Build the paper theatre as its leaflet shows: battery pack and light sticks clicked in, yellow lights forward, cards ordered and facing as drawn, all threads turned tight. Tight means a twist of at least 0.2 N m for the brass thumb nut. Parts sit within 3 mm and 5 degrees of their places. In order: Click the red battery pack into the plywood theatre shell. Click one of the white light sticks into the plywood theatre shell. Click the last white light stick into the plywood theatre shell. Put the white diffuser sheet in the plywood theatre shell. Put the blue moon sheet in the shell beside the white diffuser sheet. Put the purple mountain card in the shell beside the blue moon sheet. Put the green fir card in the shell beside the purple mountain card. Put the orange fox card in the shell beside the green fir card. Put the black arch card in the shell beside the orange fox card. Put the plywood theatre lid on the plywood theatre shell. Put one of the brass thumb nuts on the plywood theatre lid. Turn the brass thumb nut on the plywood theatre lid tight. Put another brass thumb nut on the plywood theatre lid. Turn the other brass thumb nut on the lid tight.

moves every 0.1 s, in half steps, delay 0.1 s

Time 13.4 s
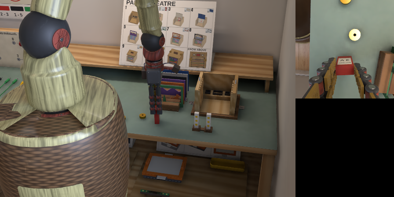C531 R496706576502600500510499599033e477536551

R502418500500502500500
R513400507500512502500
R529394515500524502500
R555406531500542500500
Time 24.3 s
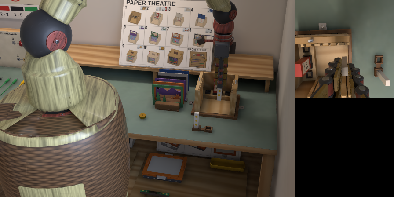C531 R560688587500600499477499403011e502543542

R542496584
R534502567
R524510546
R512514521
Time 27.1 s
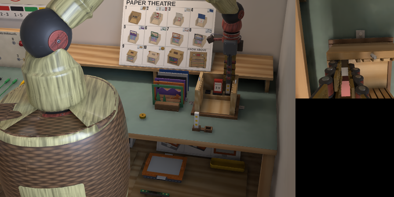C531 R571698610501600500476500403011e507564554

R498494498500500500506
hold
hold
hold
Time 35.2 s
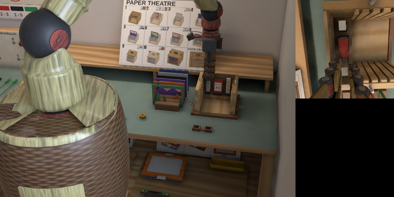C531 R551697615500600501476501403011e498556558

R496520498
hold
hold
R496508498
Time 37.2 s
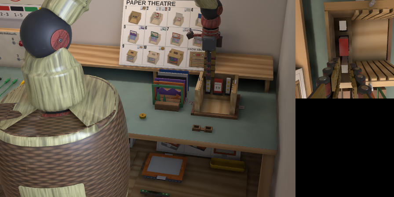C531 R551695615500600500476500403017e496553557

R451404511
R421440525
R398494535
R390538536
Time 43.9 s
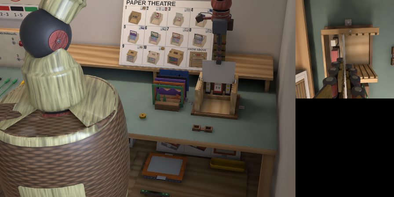C531 R559675605501600500476500403002e497540548

R498554498
R496556498
R498550498
R498538498
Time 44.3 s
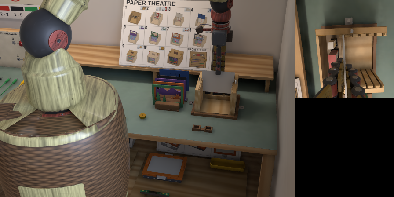C531 R559687605501600500476500403002e500548551

R498528498
R498518498
R498510498
hold
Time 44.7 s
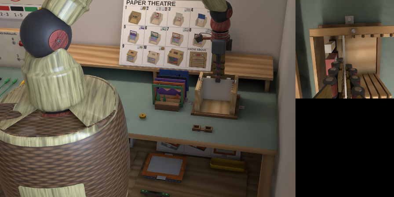C531 R559695605501600500476500403002e501553552

R498498498
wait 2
R498496498500500500510
hold
R498488498
R496476498
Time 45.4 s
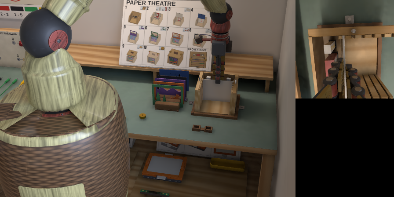C531 R559696605501600500476500403002e501554552

R485458505500500500505
R468440517
R442444537500500500492
R414472554
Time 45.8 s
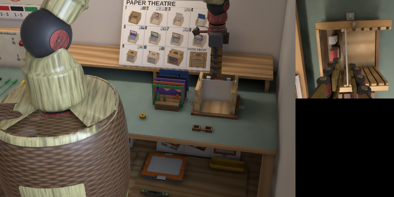C531 R555686608501600500475501403016e498548552

R397498565
R397508569
R399508565
R406506559
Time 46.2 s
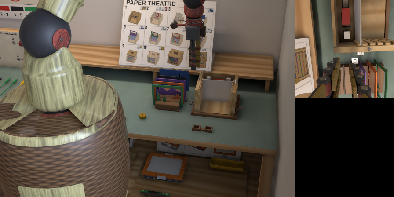C531 R534686623501600500476500403016e487545560

R419506551
R436512538
R458516524
R481518512
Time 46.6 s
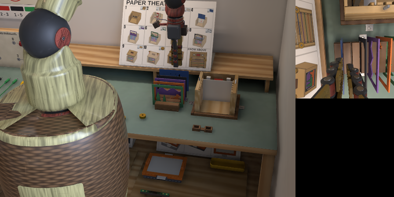C531 R517689633501600500476500403007e478546567

R494512501
R498502498
hold
hold
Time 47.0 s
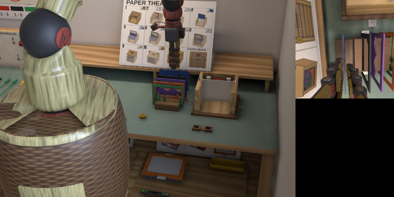C531 R516692634501600500476500403007e477548568

hold
hold
R498510500500500500505
R498520500
R498524500
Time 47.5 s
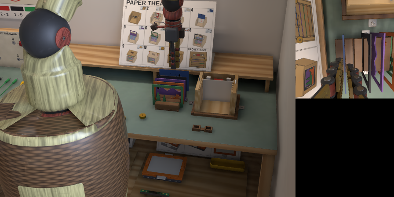C531 R516693634501600500476500403007e477549569

R498518500
hold
R498500496
hold
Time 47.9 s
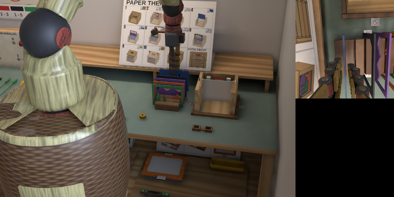C531 R516697635500600500476500403012e478553570

hold
hold
hold
R498496500502500500488
hold
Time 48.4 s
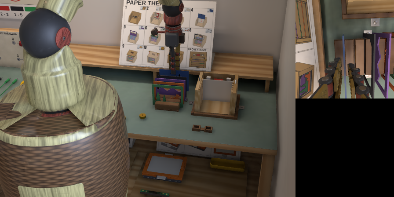C531 R516698634501600500476500403012e478553570

R498494496500500500500
hold
R498496498
hold
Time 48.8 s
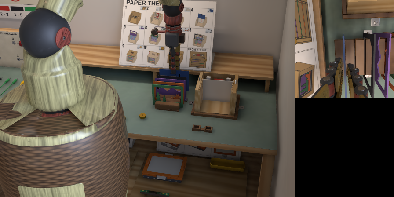C531 R516697634500600501476501403008e478552570

hold
hold
hold
hold
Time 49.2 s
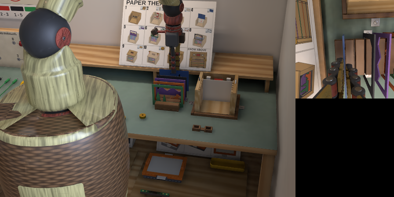C531 R516697634500600500476501403002e478553570

R496490498
R496480498
R498458498
R498432498
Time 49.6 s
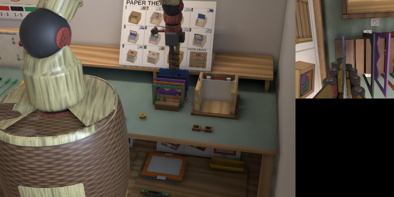C531 R516696635501600501476501403002e478551569

R500406498
R503390494
R513384485
R531388473
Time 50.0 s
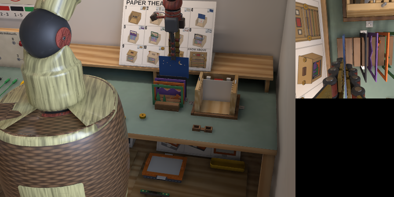C531 R516678634501600501476501403002e475539564

R550408457
R570432440
R583452432
R587466428
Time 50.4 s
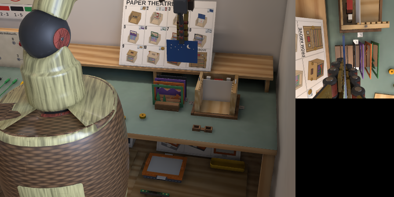C531 R527659626500600501476501403002e477528554

R588476424
R588484424
R579502431
R564530442
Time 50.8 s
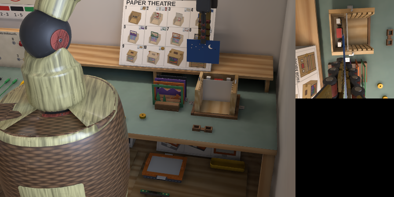C531 R547654610500600501476501403002e486525546

R544550460
R522554478
R507544493
R498530496
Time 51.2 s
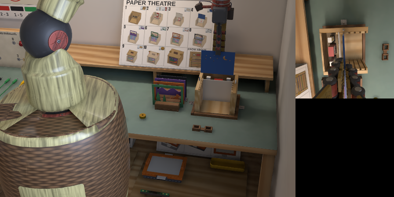C531 R558663601500600500476500403002e494532544

R496512498
R496502496
hold
R498496498
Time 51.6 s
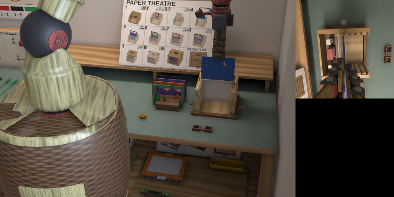C531 R558668601501600500476500403002e495534545

hold
hold
R498500500
R498504498
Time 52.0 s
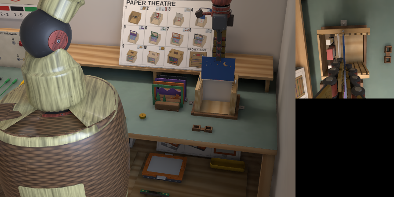C531 R558668601501600500476500403002e495534545

R498508498
R498508498
R498508498
R498510498
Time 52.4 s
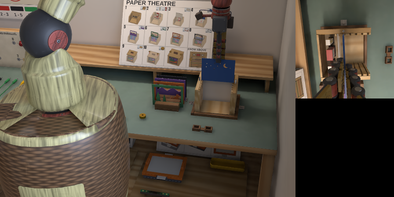C531 R558670601500600500476500403002e496536545

R498512498
R498520498
R498528498
R498540498
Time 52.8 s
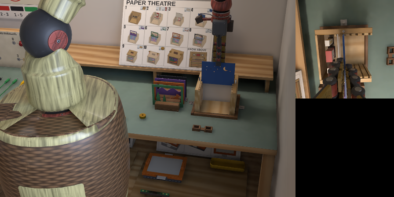C531 R558674601501600500476500403002e497538546

R498550498
R498556498
R498554498
R498546498
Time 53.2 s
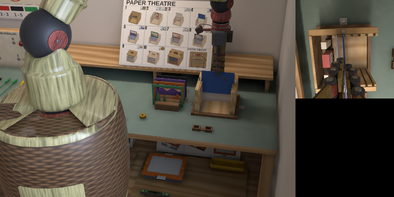C531 R559686601500600500476500403002e499545549

R498534498
R498524498
R498512498
R498504498
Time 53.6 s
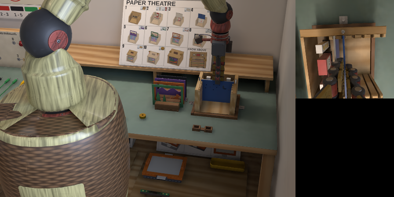C531 R558695601500600500476500403002e501552550

hold
R498498498
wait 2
R498496498500500500510
hold
R498490498
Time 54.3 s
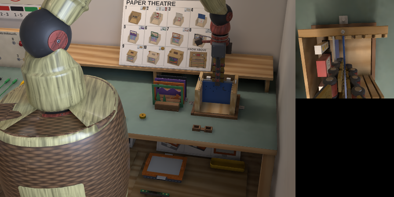C531 R558696601501600500476500403002e502552550

R498476500
R490454501500500500505
R473432506
R446430515500500500493
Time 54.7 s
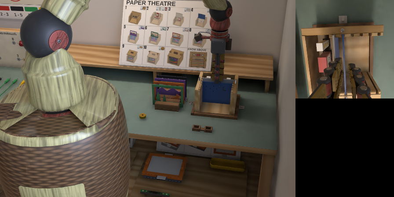C531 R557690601500600500476500403016e500549550

R409454524500500500500
R387486529
R378508533
R385518531
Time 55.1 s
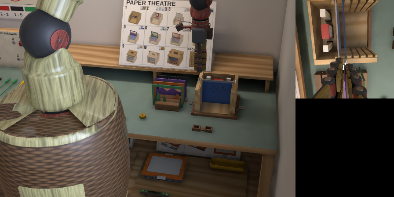C531 R537682607501600501476501403006e489538551

R393520528
R407518523
R426520515
R453520510
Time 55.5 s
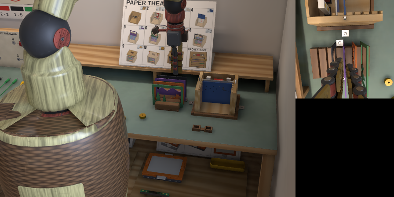C531 R516688613501600500476500403006e478536557

R478520504
R492514499
hold
hold
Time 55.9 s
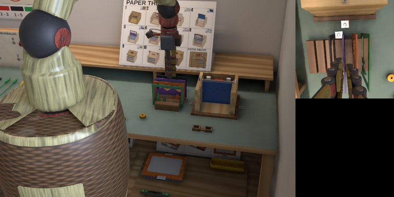C531 R511692615500600500476500403006e476539560

hold
hold
hold
R498510500500500498506
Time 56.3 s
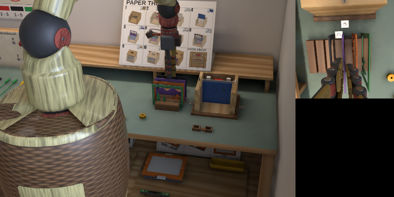C531 R511692614500600500476500403006e476539560

R498524502
R498526500
R500518500
R498508498
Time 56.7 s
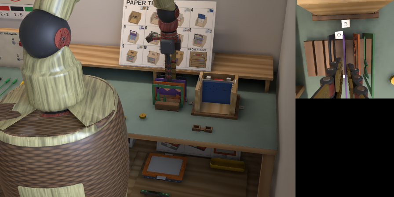C531 R511697615501600500475500403011e477542562

hold
hold
hold
hold
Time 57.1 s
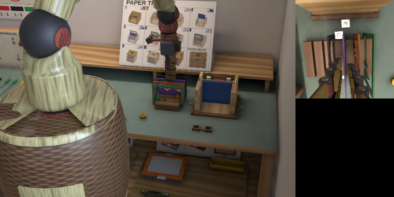C531 R511698615501600500476501403012e477543562

hold
R498496498500500500488
R498496498
hold
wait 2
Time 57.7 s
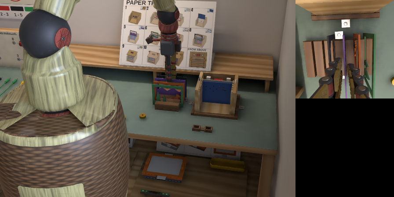C531 R511698615501600500476500403011e477543562

hold
hold
hold
hold
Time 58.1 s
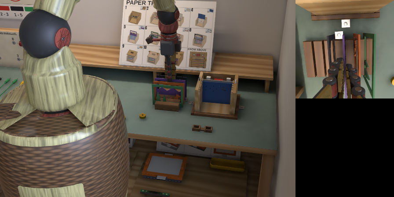C531 R511698615501600500476500403002e477543562

hold
R498490498
R498480498
R498458498
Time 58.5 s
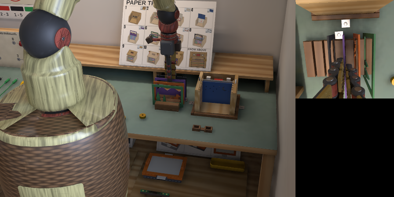C531 R511697615501600500476501403002e477543562

R498434498
R500410498
R502394496
R517390490
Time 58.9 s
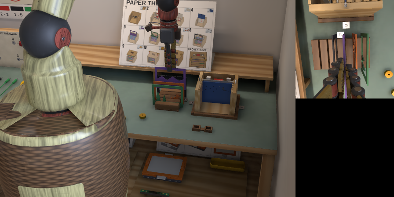C531 R511685615501600501476501403002e474534557

R540398480
R567422470
R590456462
R604484458
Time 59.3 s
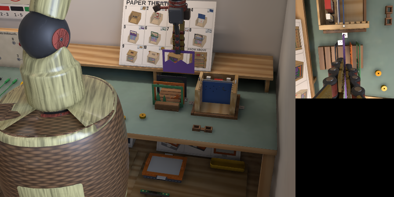C531 R522663610501600501476501403002e474522548

R607500456
R600506457
R590504460
R574506465
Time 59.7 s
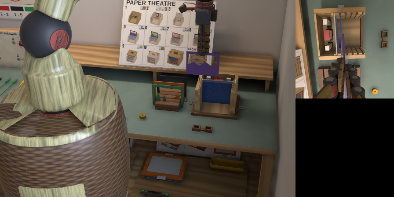C531 R546663602500600500476500403002e486526544

R555510473
R536516483
R515516493
R502512496
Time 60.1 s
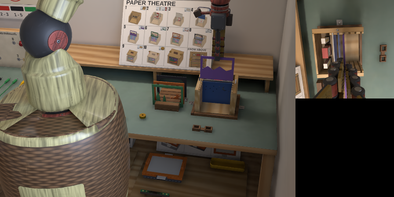C531 R557667597501600500476500403002e493531542

hold
hold
hold
hold
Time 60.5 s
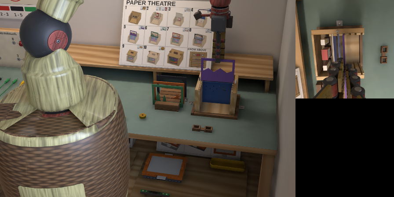C531 R557668597501600500476500403002e494532543

hold
R498498500
R498502500
R498506498
R498508496
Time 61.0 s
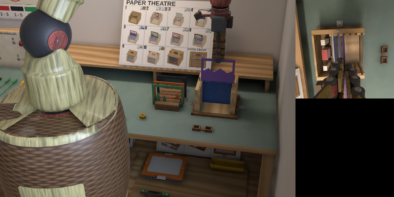C531 R557668597501600500476500403002e494533543

R496510496
R496510498
R498512498
R498516498
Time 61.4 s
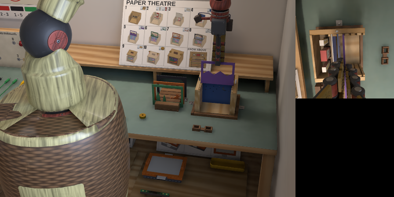C531 R557671597501600500476500403002e495534543

R498526498
R498534498
R498544498
R498552498
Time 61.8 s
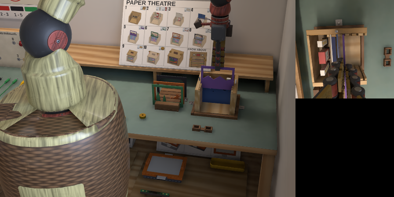C531 R557678597501600500476500403002e497538545

R498554498
R498552498
R498540498
R498530498502500498500
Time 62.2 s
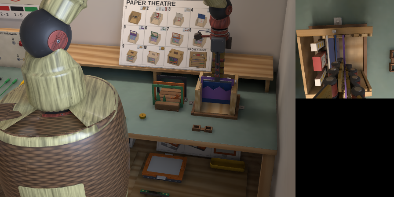C531 R557690597501600500476500403002e500546548

R498520498
R498510498
hold
hold
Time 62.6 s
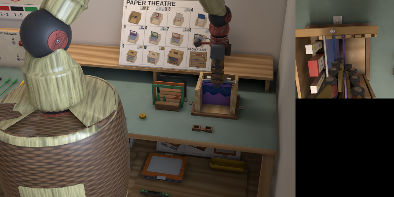C531 R557696597501600501476501403002e501550548

R498496500
hold
R498496498500500500510
hold
R498494498
R498484500
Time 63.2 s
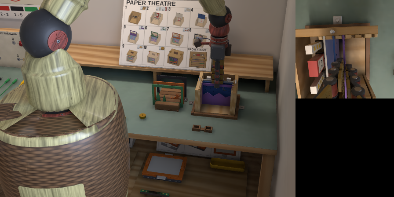C531 R557696597501600500476501403003e501550548

R494468501
R482442502500500500492
R462426502
R423440505
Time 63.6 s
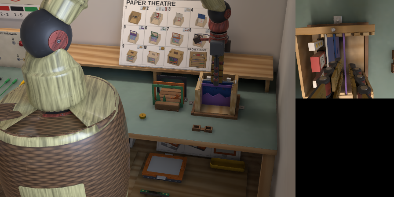C531 R557692597501600500476500403015e499545548

R391470506
R375500506
R376514510
R385522509
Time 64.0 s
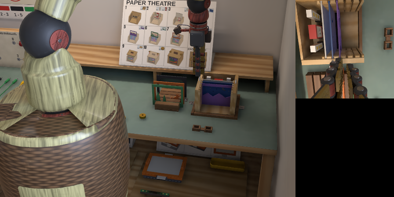C531 R535682599502600501476501403007e487533548

R395520508
R413520504
R436520502
R464520501
